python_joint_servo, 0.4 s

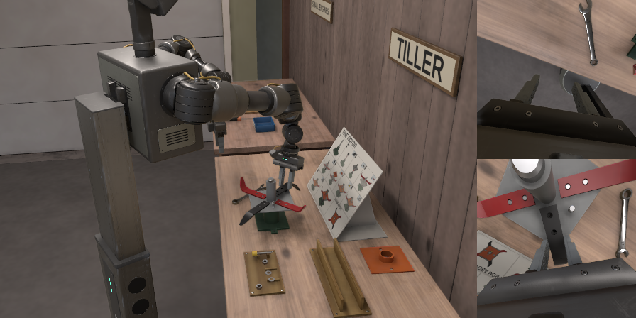R joints 78 -6 -121 50 -68 18 133, 535 -68 946, -20 -6 -98, -28 96 0, 29. L joints 89 37 -117 114 -65 -11 -36, 440 260 1021, 0 0 -100, -35 -94 0, 64. Torso joints 941. Base. Camera -485 -1333 1808, 49 77 -42, 83 -55 -4
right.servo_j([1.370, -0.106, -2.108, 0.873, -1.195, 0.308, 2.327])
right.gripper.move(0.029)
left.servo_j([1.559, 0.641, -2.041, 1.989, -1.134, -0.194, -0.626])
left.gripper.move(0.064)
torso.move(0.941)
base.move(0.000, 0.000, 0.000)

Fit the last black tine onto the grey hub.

right.servo_j([1.341, -0.125, -2.125, 0.824, -1.181, 0.306, 2.319])
right.gripper.move(0.020)
left.servo_j([1.559, 0.641, -2.041, 1.990, -1.134, -0.195, -0.625])
